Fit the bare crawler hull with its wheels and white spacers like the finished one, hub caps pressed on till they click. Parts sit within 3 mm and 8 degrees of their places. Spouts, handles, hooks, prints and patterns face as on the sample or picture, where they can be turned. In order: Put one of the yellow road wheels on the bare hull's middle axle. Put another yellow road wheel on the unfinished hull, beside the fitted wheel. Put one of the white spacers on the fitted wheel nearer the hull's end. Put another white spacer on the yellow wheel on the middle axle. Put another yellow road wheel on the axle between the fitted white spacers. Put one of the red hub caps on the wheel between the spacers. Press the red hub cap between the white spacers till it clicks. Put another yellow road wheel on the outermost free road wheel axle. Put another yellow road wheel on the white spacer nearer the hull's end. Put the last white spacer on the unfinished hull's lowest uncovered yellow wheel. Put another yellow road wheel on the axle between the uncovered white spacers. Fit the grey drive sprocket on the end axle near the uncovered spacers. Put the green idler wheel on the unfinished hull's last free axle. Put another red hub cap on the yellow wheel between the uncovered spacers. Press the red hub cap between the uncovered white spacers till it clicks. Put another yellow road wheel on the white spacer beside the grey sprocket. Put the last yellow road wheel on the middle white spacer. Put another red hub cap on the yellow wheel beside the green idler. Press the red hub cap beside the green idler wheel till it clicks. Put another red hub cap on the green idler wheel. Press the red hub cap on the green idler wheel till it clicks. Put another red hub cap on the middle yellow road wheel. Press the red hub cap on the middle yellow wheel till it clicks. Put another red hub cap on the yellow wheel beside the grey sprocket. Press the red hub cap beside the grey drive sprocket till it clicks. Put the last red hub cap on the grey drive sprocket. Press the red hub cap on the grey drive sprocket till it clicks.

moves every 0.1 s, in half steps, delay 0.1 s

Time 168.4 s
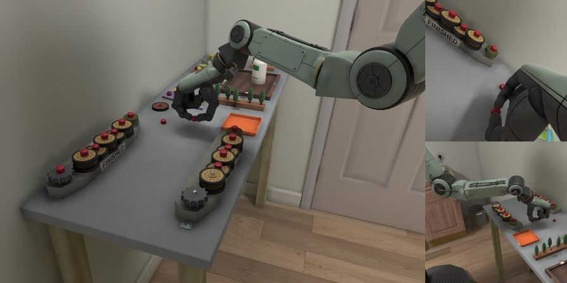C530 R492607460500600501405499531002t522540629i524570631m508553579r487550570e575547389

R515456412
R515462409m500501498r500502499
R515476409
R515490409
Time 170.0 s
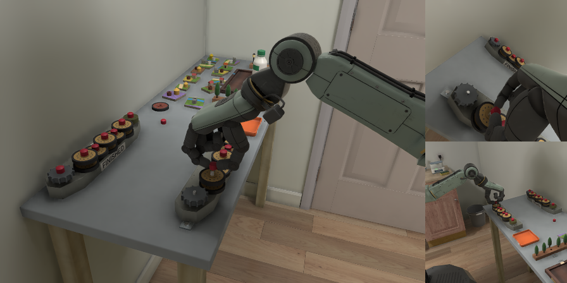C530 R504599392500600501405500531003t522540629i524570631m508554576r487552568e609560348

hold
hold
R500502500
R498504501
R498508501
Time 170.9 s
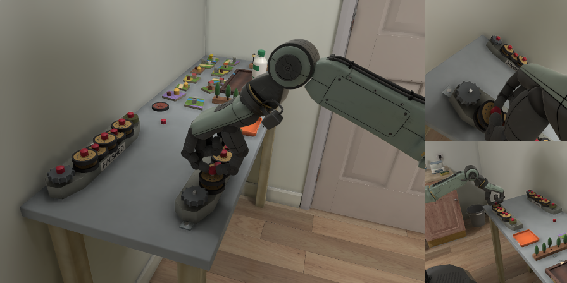C530 R504601392500600500405500531003t522540629i524570631m508554576r487552568e609560348

R500504500
hold
hold
hold
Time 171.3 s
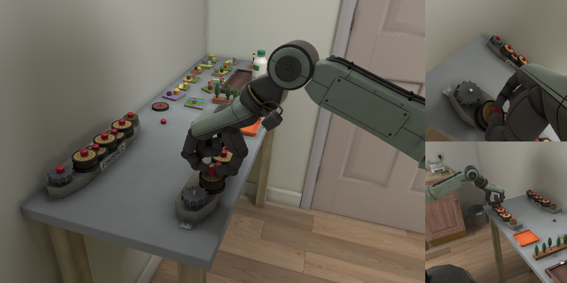C530 R504601392500600500405500531003t522540629i524570631m508554576r487552568e609560348

R500502500t500502499i500498499
R500504500t500500499i500499500
Rt500499500i500501500
Rt500499500
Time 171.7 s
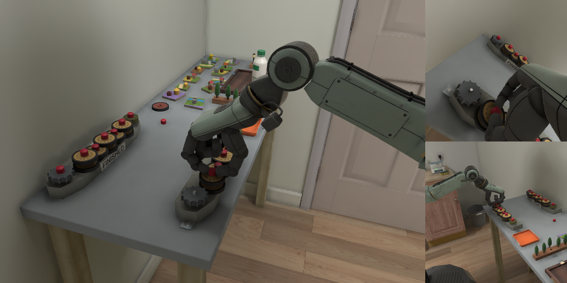C530 R504602392500600500405500531004t522539629i524570631m508554576r487552568e609560348

R500498500t500499500i500501500
R500496500t500499500i500501500
R500492500t500495501i499505500
R502488499t500496500
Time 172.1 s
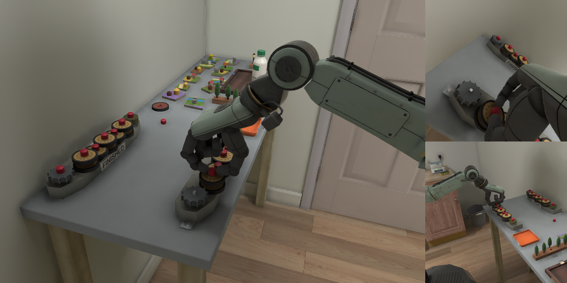C530 R504601392500600500405500531006t522538629i524572631m508554576r487552568e609560348

R504484499t500498500m500499503r500499503
R509486498t500501500m500498508r500498506
R519490499t500502500m500499510r500499506
R526494498m500499509r500499506
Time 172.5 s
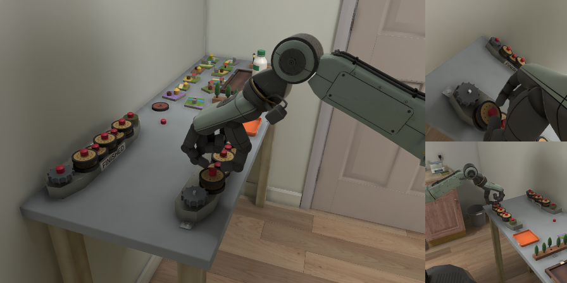C530 R506598391500600500405500531010t522535629i523576631m508552583r487550573e611560347

R519502499m500500506r500499506
R507508500m500500503r500498505
R500514500m500501502
R500518500
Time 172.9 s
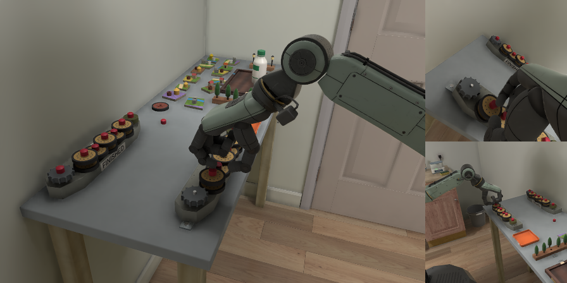C530 R509599391500600500405500531008t522536629i524575630m508552588r487549579e613560346

R504526499
R508536497i499502502
R511544495
R512550493i499503505
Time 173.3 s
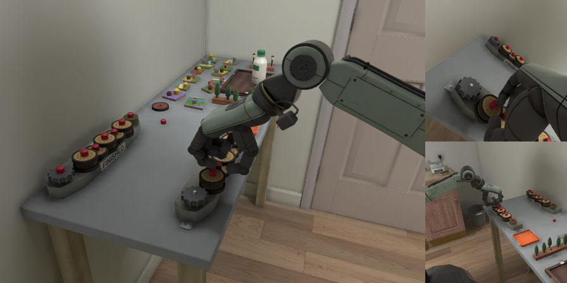C530 R508600391497600501405497531008t522536629i524575626m508553589r487549579e614560345

R512548493i498503507
Ri498504509
Ri498505510
Ri498505511
